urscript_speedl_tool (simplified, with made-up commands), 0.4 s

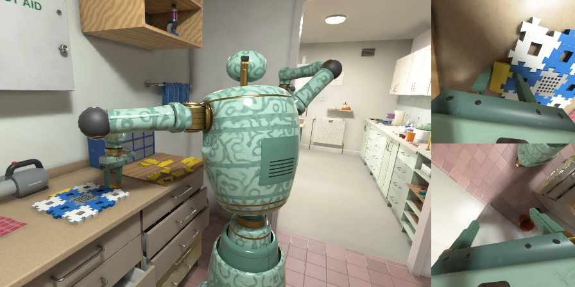R 409 117 1391, 0 100 0, -86 0 -51, 110. L -428 415 914, -4 99 -10, -37 -11 -92, 53. Base. Camera 445, 1 24 97, 100 -4 0

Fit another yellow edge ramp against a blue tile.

right: speedl(in_tool([0.000, 0.000, 0.000, 0.00, 0.00, 0.00]), a=5)
right: rq_move(0)
left: speedl(in_tool([-0.026, 0.064, 0.006, 0.24, 0.01, 0.00]), a=5)
left: rq_move(118)
set_base([0.000, 0.000, 0.000])
